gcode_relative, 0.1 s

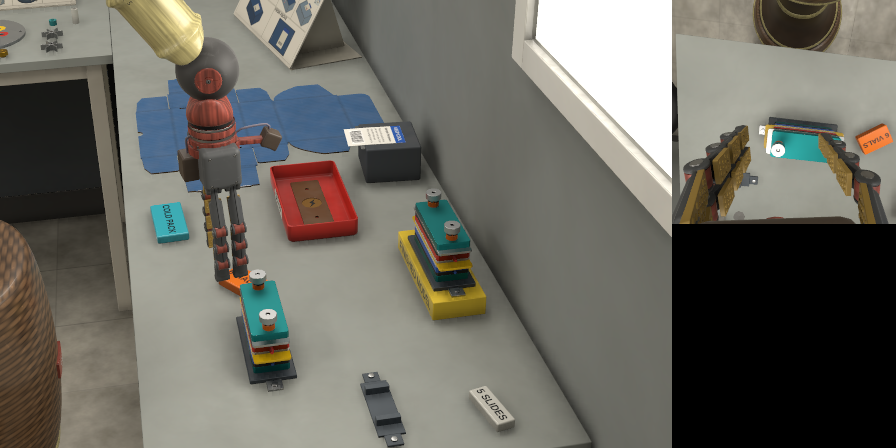R 450 -24 220, 0 0 -100, -17 99 0, 79. Base. Camera 361 -1373 1059, 16 84 -51, 98 -19 -1

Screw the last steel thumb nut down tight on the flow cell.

M2
